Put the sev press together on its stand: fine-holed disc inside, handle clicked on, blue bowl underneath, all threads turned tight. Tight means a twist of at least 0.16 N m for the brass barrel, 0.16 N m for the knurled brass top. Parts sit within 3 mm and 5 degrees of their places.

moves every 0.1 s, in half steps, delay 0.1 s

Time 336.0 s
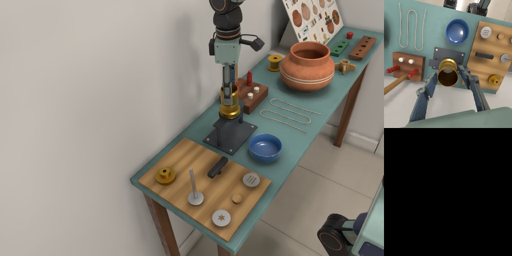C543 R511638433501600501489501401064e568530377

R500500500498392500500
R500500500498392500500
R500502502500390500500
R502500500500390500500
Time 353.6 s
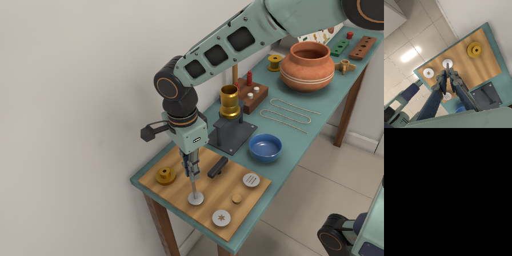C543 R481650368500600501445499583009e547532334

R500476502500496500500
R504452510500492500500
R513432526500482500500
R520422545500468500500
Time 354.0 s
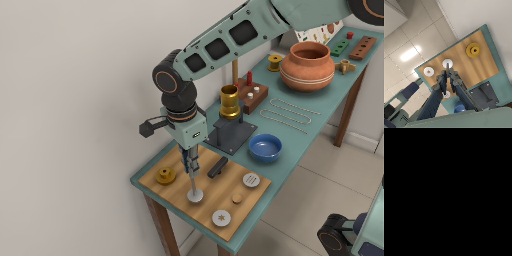C543 R482646369500600501442499582009e549530335

R528416564498452500500
R534418575500444498500
R537420585500440498500
R540422586500440500500
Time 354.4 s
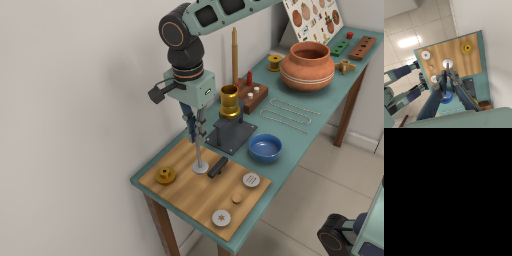C543 R487628382500600500419500559009e558525341

R540426588500440500500
R541426592502438500500
R541434596502436500500
R543444594500436500500
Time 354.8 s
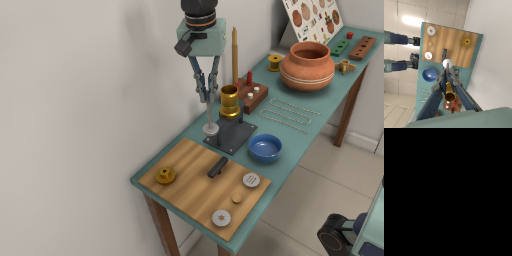C543 R496612401500600500401500517009e564523349

R546452598500430500500
R543466594502430500500
R537480581502436500500
R530494566502446500500
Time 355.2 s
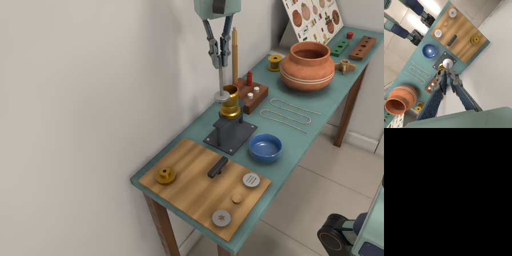C543 R506601422500600500406500467009e565524357

R520506543500464500500
R511512527500478500500
R506508513502488500500
hold
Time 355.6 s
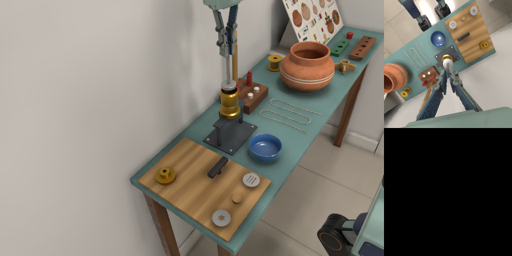C543 R511602432500600500420500441009e564526363

R500498498
hold
R500502500
R500512502
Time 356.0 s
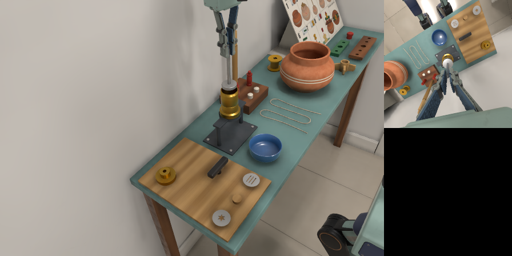C543 R511602433501600501421501439009e565526363

R498524502
R498532502
R500536500
R500548500
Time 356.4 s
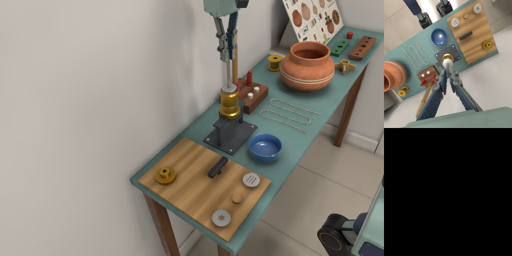C543 R511607433501600500421501439009e564526364

R500560500e486506500
R500562500
R500554498
R500540500
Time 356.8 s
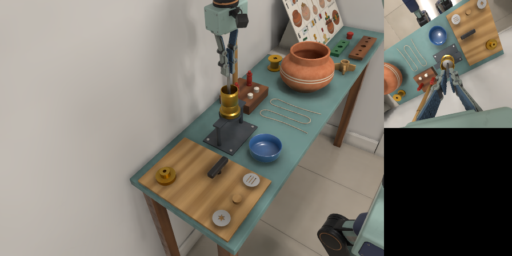C543 R511619433501600500421501439009e561528365

R500528500
R502514500
hold
R500500500
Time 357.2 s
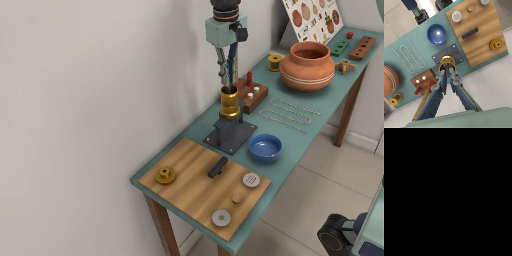C543 R511626433500600501421501439009e560529365

hold
hold
hold
R500500500500500500521
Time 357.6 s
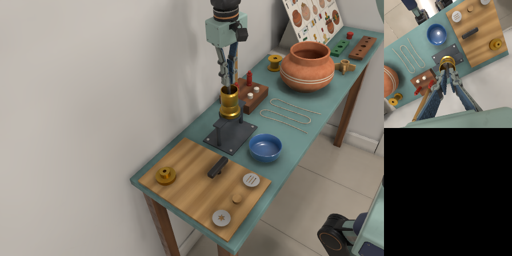C543 R511626433501600501421501439009e560529366

hold
hold
hold
hold
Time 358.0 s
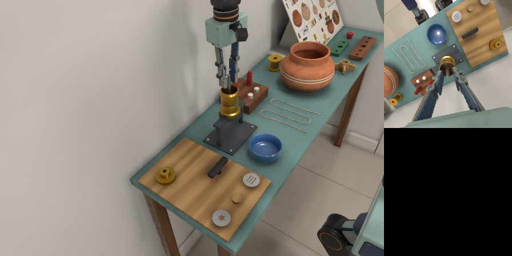C543 R511626433501600500421501439030e560529366

hold
R500488500
R500466500
R495450495500496500540
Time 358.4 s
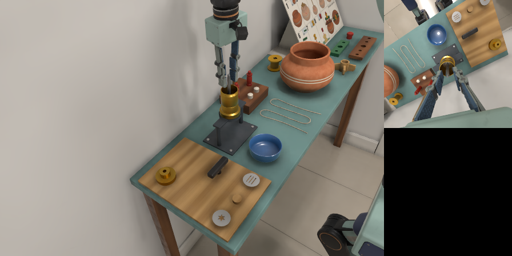C543 R511624433501600500421501439030e560529365

R487446486500486500540
R471458475500470500540
R455474463500452500537
R440502450500442500500
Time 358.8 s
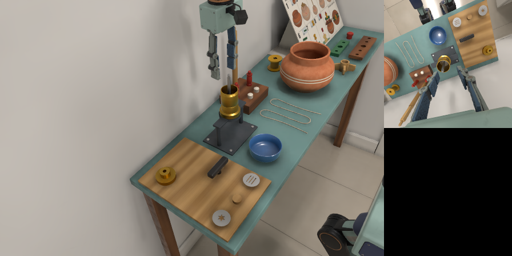C543 R506614429500600501432501427061e562527363

R428526439500434500500
R423546434500432498500
R424560436500436500500
R424568436498440500500
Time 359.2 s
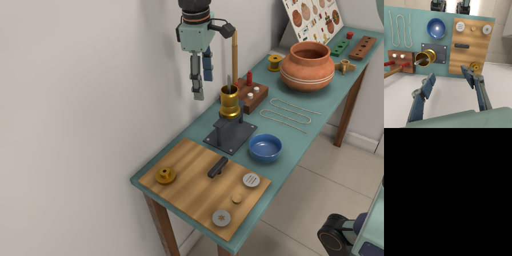C543 R491621416501600501475501403078e557529362

R424576438498444500500
R427578442500446502500
R431580441500446502500
R433584443500446502500
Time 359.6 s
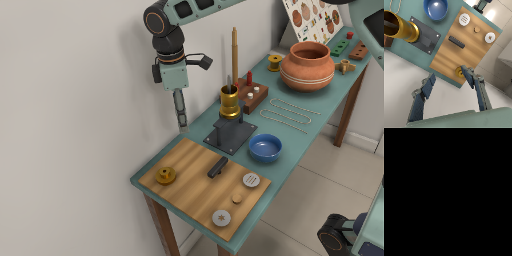C543 R474637403501600500518500402078e547536363

R436588448500448502500
R445586455500454502500
R455582461500462502500
R471572475500474502500e465540498
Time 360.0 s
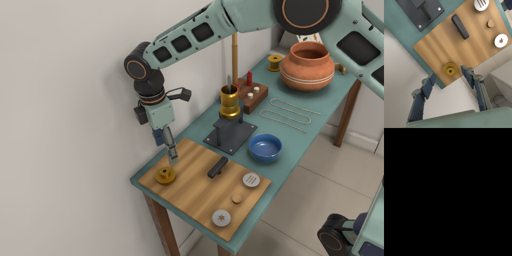C543 R461656392501600501553500415078e536547363

R486554488500488502500e477528498
R493534495500496502500e488516500
R498514500e496506503
hold
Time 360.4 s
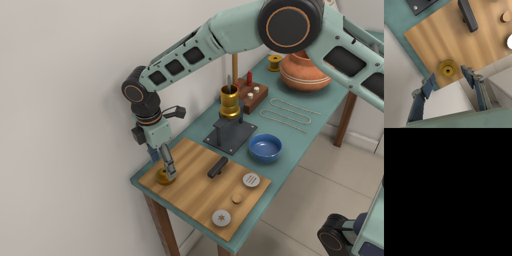C543 R458666389501600501560500420078e530554363

hold
hold
R502520500
R502538500
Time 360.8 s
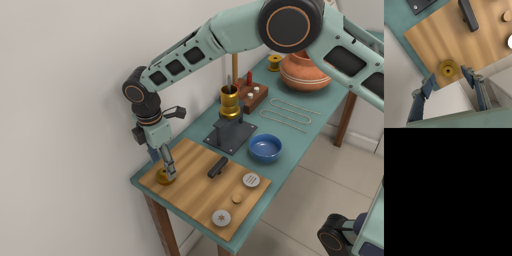C543 R458667389500600501560501420078e530554363

R500544500
R500536500
R500520500
hold
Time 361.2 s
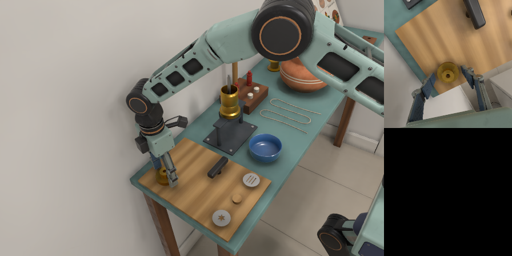C543 R458675389500600501560500420078e528558364

R500500500
R500500500500500500472
hold
hold
hold
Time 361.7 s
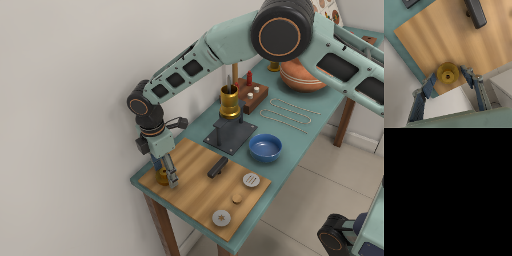C543 R458676389500600501560501420072e528558364

hold
hold
hold
hold
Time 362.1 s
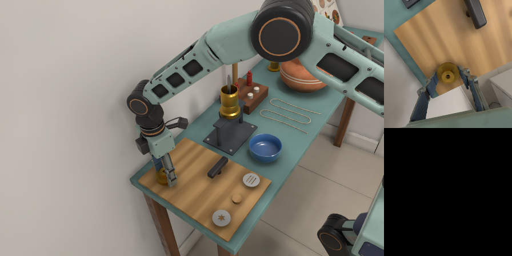C543 R458676389500600501560501420061e528558364

R502476502500498500500
R507450505500492500500
R523424514500482500500
R543412525498468500500
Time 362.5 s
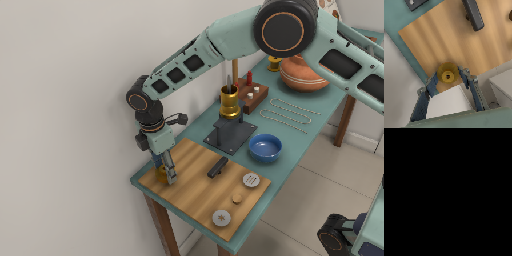C543 R459671390500600501562501422061e530555364

R561406534498454500500
R572408538500446498500
R578412541500444498500
R580414541500444498500
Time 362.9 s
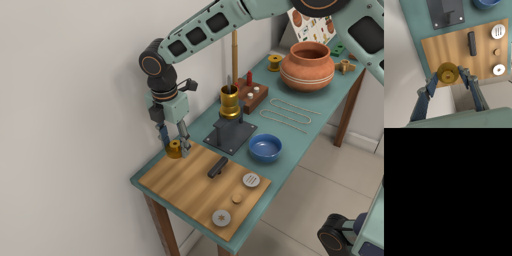C543 R471651396500600501584501445061e544541367

R585414544500442498500
R585418542500442498500
R586418548500440498500
R586422552500438498500
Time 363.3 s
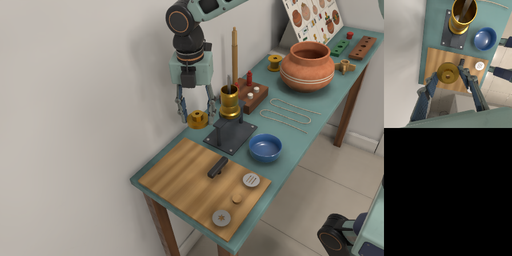C543 R489633405500600501599501486061e562529368

R583432555498436498500
R579442557500434498500
R567456555500438498500
R556470551500446498500
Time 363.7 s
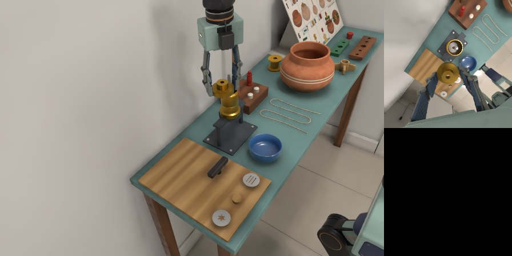C543 R507618417500600500594500533061e576523368

R537490538500462500500
R523502526500476500500e502500502
R510504510e496500499
R503500504502496500500
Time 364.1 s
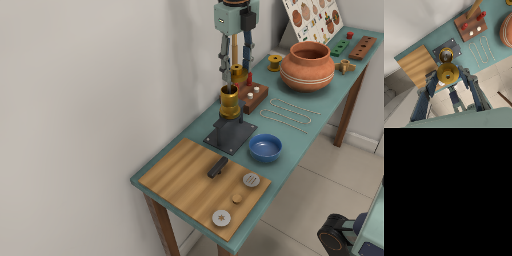C543 R516615426500600500580500560061e579522369

hold
R500498500
R496500501
R488502512
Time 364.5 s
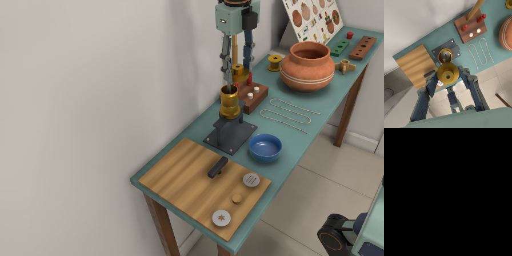C543 R517615426500600501579499561061e579522369

R480502524
R475506529
R476510527500500500500
R485518517
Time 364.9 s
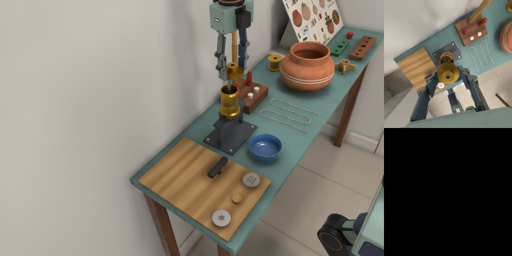C543 R513616430501600500579499561061e576525373

R495526505
R500528500
R500526500
R500514500
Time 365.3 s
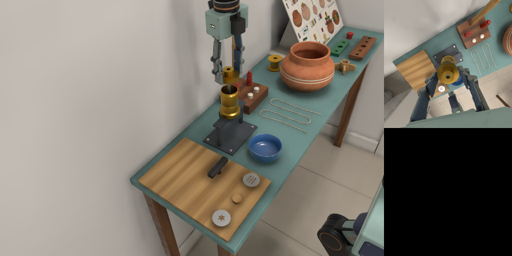C543 R511621432501600500579499561061e574527376

hold
hold
hold
R500500502
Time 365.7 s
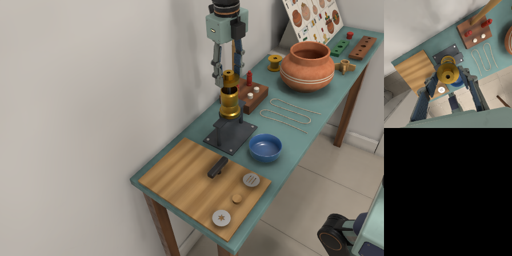C543 R511623432500600500579499561061e573528376

hold
R500498502
hold
R500502500
R500506500
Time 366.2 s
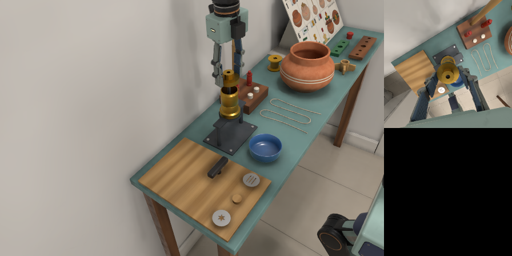C543 R511623433500600500579499561061e573528377

R500506500
R500504500
hold
hold
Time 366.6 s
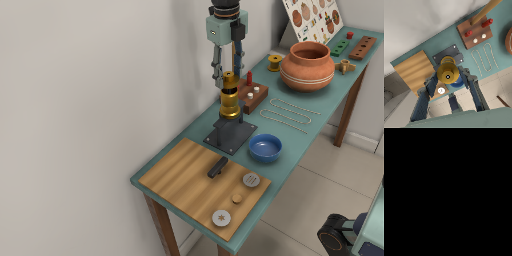C543 R511625433500600500579499561061e573528377

hold
R502514500
R502528498
R502534500
R500530500
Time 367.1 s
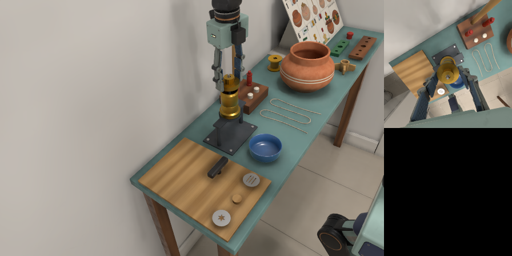C543 R511628433500600500579499561061e573528378

R500518500
hold
hold
R500502500500538500500
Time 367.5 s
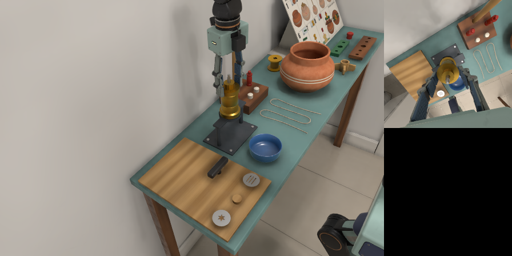C543 R511632433500600500579499561061e572529379

R500502500500578500500
R500502500500596500500
R500502500500606500500
R500502500500606500500
